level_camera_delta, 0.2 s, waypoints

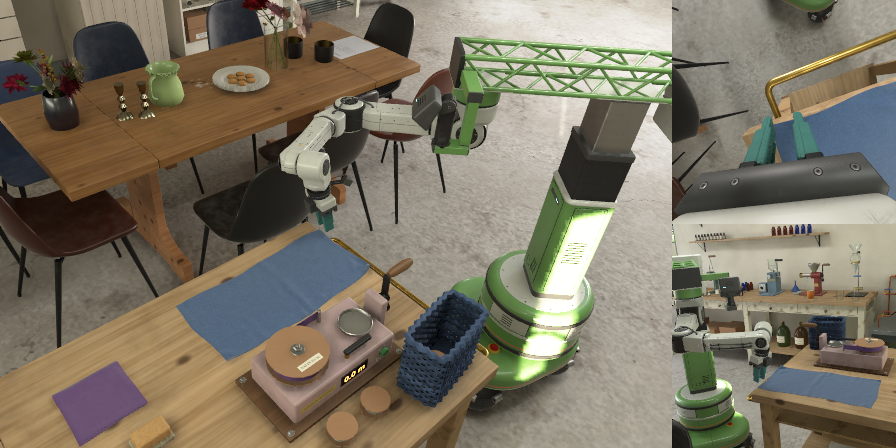R 26 1067 1325, 18 98 11, 53 0 -85, 27. Camera 1966, 3 63 78, 100 -5 0

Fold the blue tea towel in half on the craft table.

R499513500500495500500
